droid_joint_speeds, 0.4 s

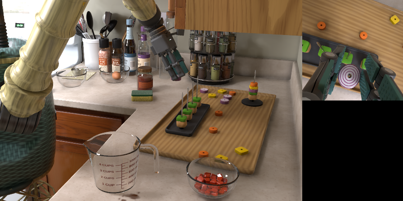R joints 159 28 40 122 109 71 108, 631 -178 1122, 37 -34 -86, -67 -74 0, 35. Torso joints 521. Base. Camera 76 -1314 1490, 34 87 -36, 93 -37 0

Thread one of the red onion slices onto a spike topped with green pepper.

[-0.08, 0.37, 0.22, 0.19, -0.19, 0.32, 0.08, 0.73, 0.001, 0.000, 0.000, 0.000]
